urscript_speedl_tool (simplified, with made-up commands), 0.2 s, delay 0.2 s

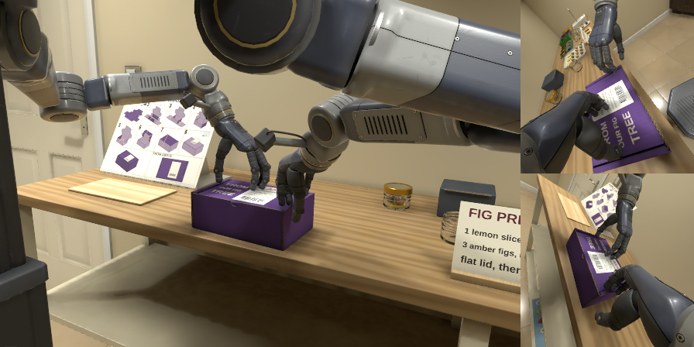R 61 237 716, -4 98 19, -27 -19 94, 48, tips 15 16 124, 21 77 125, 4 80 125, -12 78 122, -27 80 110. L -49 227 867, -8 100 -2, -92 -6 40, 79, tips 15 -3 124, 21 -91 125, -2 -103 125, -13 -91 121, -28 -92 108. Base. Camera 329, 0 23 97, 100 -2 0

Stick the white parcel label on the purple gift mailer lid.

right: speedl(in_tool([0.000, 0.000, 0.000, 0.00, 0.00, 0.00]), a=5)
right: rq_move(130)
right: set_thumb([0.000, 0.000, 0.000])
right: set_index([0.000, 0.000, 0.000])
right: set_middle([0.000, 0.000, 0.000])
right: set_ring([0.000, 0.000, 0.000])
right: set_little([0.000, 0.000, 0.000])
left: speedl(in_tool([0.164, 0.018, 0.017, 0.00, 0.00, 0.00]), a=5)
left: rq_move(81)
left: set_thumb([0.000, 0.000, 0.000])
left: set_index([0.000, 0.000, 0.000])
left: set_middle([0.007, 0.024, -0.004])
left: set_ring([0.000, 0.000, 0.000])
left: set_little([0.000, 0.000, 0.000])
set_base([0.000, 0.000, 0.00])
